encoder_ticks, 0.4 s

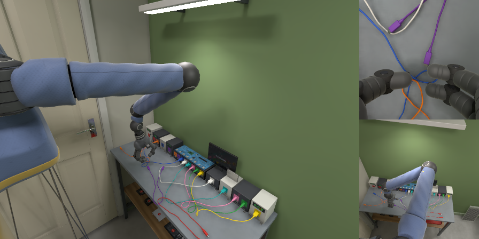R joints 90 21 -126 112 -58 -25 9, 643 -75 81, 20 -4 -98, -96 20 -21, 20, tips 0 -22 158, 15 20 160, -15 20 160. Torso joints 891. Base. Camera 37 -882 814, 69 60 -41, 66 -75 1
3073,2291,611,3327,1389,1763,2154,20,0,-22,158,15,20,160,-15,20,160,891,0,0,2048

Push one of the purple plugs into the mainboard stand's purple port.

3041,2296,607,3306,1390,1745,2202,20,0,-22,158,15,20,160,-15,20,160,891,0,0,2048
